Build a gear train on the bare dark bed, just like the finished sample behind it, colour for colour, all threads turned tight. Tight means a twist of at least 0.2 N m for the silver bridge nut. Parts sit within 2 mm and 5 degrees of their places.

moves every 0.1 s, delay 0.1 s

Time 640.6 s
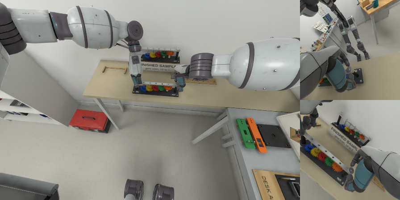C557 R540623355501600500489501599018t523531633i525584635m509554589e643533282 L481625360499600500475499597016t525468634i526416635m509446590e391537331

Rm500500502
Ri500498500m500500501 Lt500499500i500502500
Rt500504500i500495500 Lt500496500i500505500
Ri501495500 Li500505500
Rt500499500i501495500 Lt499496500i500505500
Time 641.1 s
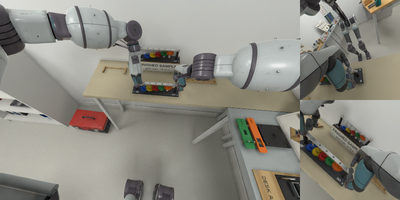C557 R540623355500600500489500599013t524534633i526581635m509554592e644533281 L481625360500600500475500597012t525465634i526419635m509446592e391537331

Ri500495500 Lt499502500i500505500
Ri500495500 Li500501500
Ri500495500 L500501500500501500500t501495497i501506497m500500499
R500501500500501500500t501503499i501497499 Lt501487494i502512493m500500496
R500501500500502500500t501511496i502491495m500500497 L500500501500501500500t502481492i503517491
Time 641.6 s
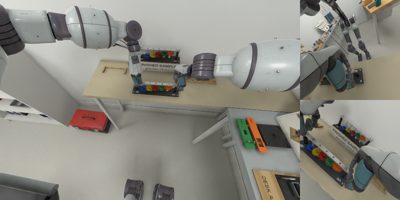C557 R540623355500600500489500599012t524533633i526575636m509554592e644533281 L481625360500600500476500597008t524464633i526423635m509446592e391537331

R500501499500502500500t502518493i503485491m500499496 L500499500500502500500t502484493m500500496
R499500499500502500500t502518492i503484490 L500499500500503500500t502483493i503518491m500500496
R500500500500503500500t502517494i503483491m500500496 L500500500500503500500m500500496
R500500500499506500500t502517493i503482490m500500496 L500500500500505500500m500500496
R500500500499514500500t503518493i504481490m500500496 L500500499500513500500i504518490m500500496
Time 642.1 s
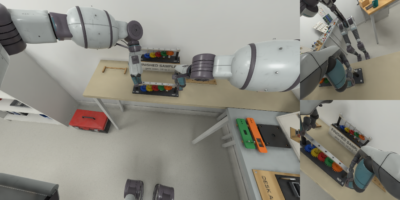C557 R540623355500600500493500600008t523536633i526575636m509554587e643534282 L481625360500600500479500598007t525462632i526423635m509446585e392537331

R500500500500522500500i504481489m500500496e487504515 L499500499500521500500e516496508
R501500500500526499500t504518492m500500496 L499500499500525500500m500500496
R501500500500526499500 L499501498500526501500
R500501500499527499500m500501497e480506521 L498501499500527501500e517496507
R500501500499527499500 L498501499500527501500m500498499
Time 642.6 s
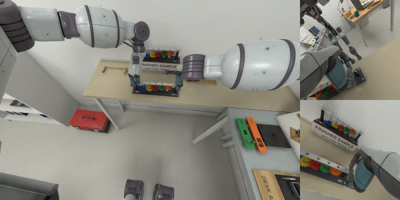C557 R540623355499600501532500595007t520537633i528575636m509553581e636537290 L481625359501600500517500599007t528462633i528424635m509446580e400536335

R500501500499527499500 L499501499500526501500
R500501499499527499500t508518492i502481489m500502498e478508520 L499501499500524501500e513494505
R500501499499527499500 L499501499500516501500
R500501499500525499500
R500501499500517499500
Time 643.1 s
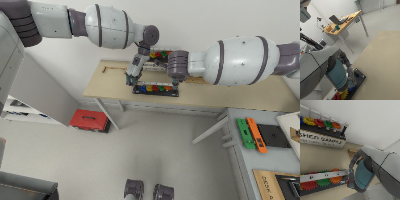C557 R540623355499600501574501567008t519537633i528575636m509556578e626542299 L481625359500600500551500586008t529462633i528424635m509444579e405534337

Rt509517493 L500501499500501500500
hold
hold
Rt506509497i501490495 Lt498491496i501510495
Rt499500500i500499500 Lt500500499i500501500
Rt500499500i500501500 Lt500501500i500499500
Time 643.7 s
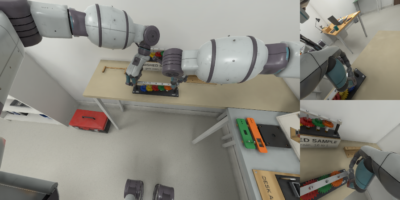C557 R540623354499600501578500563008t519537633i528575637m509556578e625543300 L481625359500600500551500586009t529463633i528424635m509444579e405534337

Lt500501500
Rt501498500i500501500 Lt499501500i500499500
Rt500498500i500501500 Lt499501500i500499500
Rt500494500i499505499m500500501 Lt499506502i500494500m500500501
Rt503490502i498512498m500499506 Lt497509501i498489499m500501506
Rt504490501i497512499m500498509 Lt495510500i497490499m500502509
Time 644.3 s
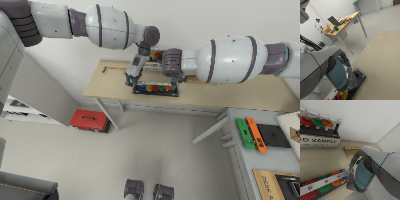C557 R540623354499600500578500562018t519530633i527581636m509556580e625543300 L481625359500600500552500586018t529469634i528417635m509444581e405534337

Rt505495500m500498509 Lt496504499m500502509
Rt503500499i499502500m500499508 Lt498500499m500500507
Rt502503500m500500506 Lt499498500i499500500m500500505
hold
hold
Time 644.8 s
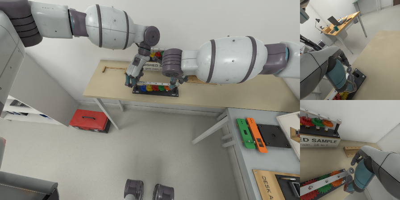C557 R540623354499600500578500562024t524527633i525589635m509554592e625543300 L481625359500600500552500585024t524473633i525411635m509446592e405534337

R500495500 L500496500
R500487500e501490500 L500488500
R501476500e502485499 L499476500
R501466499e503480498 L498466500
R506460497e508478494 L494459498
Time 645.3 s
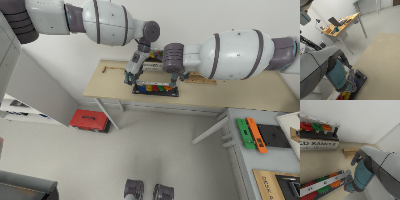C557 R540614354499600501578500562024t524527633i525589635m509554592e626538299 L481616359500600500552500585024t524473633i525411635m509446592e403529336

R513456494e512473489 L486457496
R522459489e520462481 L476460493
R531464485e525462473 L466465492
R538475481e531479466 L459476489
R541484481e534491462 L457484489e464484477
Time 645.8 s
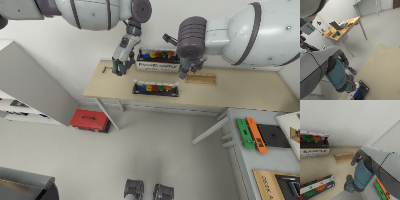C557 R553596348500600501578500562024t524527633i525589635m509554592e637523288 L467598356501600501552499585024t524473633i525411635m509446592e389520329

R538492482e530496464 L460492489e470484480
R532495486 L467495492e476487481
R521499490 L477499494e484495488
L489501498
R502500500
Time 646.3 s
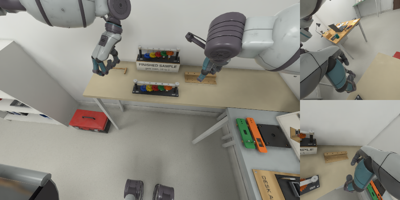C557 R566592341499600501578500563024t524527633i525589635m509554592e648522274 L452595352501600500552500586024t524473633i525411635m509446592e377515321

hold
hold
hold
hold
hold
